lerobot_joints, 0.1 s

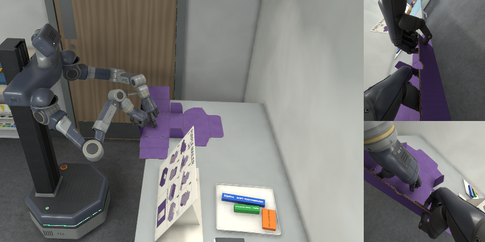R joints 25 67 -62 103 37 -101 52, 516 -84 848, 0 0 -100, 100 3 0, 3, tips 16 33 105, 18 56 111, 6 44 70, -10 40 62, -21 40 56. L joints 28 70 -69 85 68 -66 -26, 567 29 813, 28 6 -96, -33 94 -4, 96, tips 15 16 121, 24 -106 124, 7 -106 126, -10 -40 66, -22 -40 59. Torso joints 399. Base. Camera 711 -1566 2001, 2 80 -60, 100 1 4
{"right_j1.pos": 25.3, "right_j2.pos": 67.3, "right_j3.pos": -61.5, "right_j4.pos": 103.1, "right_j5.pos": 37.4, "right_j6.pos": -101.3, "right_j7.pos": 52.4, "right_grip.pos": 3, "right_thumb_x.pos": 15.6, "right_thumb_y.pos": 32.7, "right_thumb_z.pos": 105.4, "right_index_x.pos": 18.0, "right_index_y.pos": 56.3, "right_index_z.pos": 111.3, "right_middle_x.pos": 6.3, "right_middle_y.pos": 44.1, "right_middle_z.pos": 70.5, "right_ring_x.pos": -9.6, "right_ring_y.pos": 40.0, "right_ring_z.pos": 61.8, "right_little_x.pos": -21.3, "right_little_y.pos": 39.8, "right_little_z.pos": 55.5, "left_j1.pos": 27.9, "left_j2.pos": 70.3, "left_j3.pos": -68.9, "left_j4.pos": 85.5, "left_j5.pos": 68.1, "left_j6.pos": -66.3, "left_j7.pos": -25.7, "left_grip.pos": 100, "left_thumb_x.pos": 15.0, "left_thumb_y.pos": 16.2, "left_thumb_z.pos": 120.8, "left_index_x.pos": 23.6, "left_index_y.pos": -105.6, "left_index_z.pos": 124.3, "left_middle_x.pos": 6.6, "left_middle_y.pos": -105.9, "left_middle_z.pos": 125.5, "left_ring_x.pos": -9.7, "left_ring_y.pos": -40.4, "left_ring_z.pos": 65.6, "left_little_x.pos": -21.7, "left_little_y.pos": -39.6, "left_little_z.pos": 59.1, "t1.pos": 399.3, "forward.pos": 0.0, "left.pos": 0.0, "turn_left.pos": 0.0}

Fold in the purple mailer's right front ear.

{"right_j1.pos": 24.3, "right_j2.pos": 67.4, "right_j3.pos": -61.6, "right_j4.pos": 103.0, "right_j5.pos": 37.2, "right_j6.pos": -101.5, "right_j7.pos": 53.1, "right_grip.pos": 0, "right_thumb_x.pos": 17.6, "right_thumb_y.pos": 39.7, "right_thumb_z.pos": 101.4, "right_index_x.pos": 18.9, "right_index_y.pos": 53.6, "right_index_z.pos": 111.7, "right_middle_x.pos": 6.3, "right_middle_y.pos": 44.0, "right_middle_z.pos": 70.5, "right_ring_x.pos": -9.6, "right_ring_y.pos": 40.0, "right_ring_z.pos": 61.9, "right_little_x.pos": -20.4, "right_little_y.pos": 40.2, "right_little_z.pos": 55.0, "left_j1.pos": 27.2, "left_j2.pos": 70.4, "left_j3.pos": -69.8, "left_j4.pos": 84.4, "left_j5.pos": 67.7, "left_j6.pos": -67.0, "left_j7.pos": -25.6, "left_grip.pos": 100, "left_thumb_x.pos": 17.1, "left_thumb_y.pos": 16.0, "left_thumb_z.pos": 120.7, "left_index_x.pos": 25.9, "left_index_y.pos": -104.3, "left_index_z.pos": 125.1, "left_middle_x.pos": 6.5, "left_middle_y.pos": -106.3, "left_middle_z.pos": 125.2, "left_ring_x.pos": -9.7, "left_ring_y.pos": -40.4, "left_ring_z.pos": 65.1, "left_little_x.pos": -21.5, "left_little_y.pos": -39.6, "left_little_z.pos": 59.2, "t1.pos": 398.7, "forward.pos": 0.0, "left.pos": 0.1, "turn_left.pos": 0.0}
